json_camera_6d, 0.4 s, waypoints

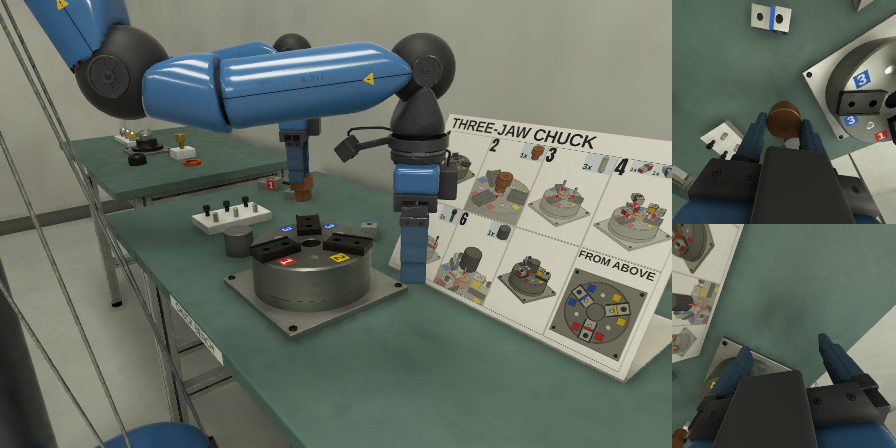R 100 39 609, 3 93 35, -20 35 -91, 94. L -73 -100 962, 3 93 36, -12 36 -93, 47. Base. Camera 398, -3 -93 -35
{"right": {"position": [0.100, 0.039, 0.609], "rotation": [0.980, 0.040, -0.194, -0.195, 0.353, -0.915], "gripper": 0.094}, "left": {"position": [-0.073, -0.100, 0.962], "rotation": [0.993, 0.015, -0.120, -0.118, 0.358, -0.926], "gripper": 0.047}, "base": [0.000, 0.000, 0.000]}

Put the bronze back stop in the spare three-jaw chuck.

{"right": {"position": [0.099, 0.039, 0.608], "rotation": [0.980, 0.039, -0.194, -0.195, 0.354, -0.915], "gripper": 0.094}, "left": {"position": [-0.052, -0.055, 0.804], "rotation": [0.893, 0.132, -0.430, -0.449, 0.330, -0.831], "gripper": 0.031}, "base": [0.000, 0.000, 0.000]}
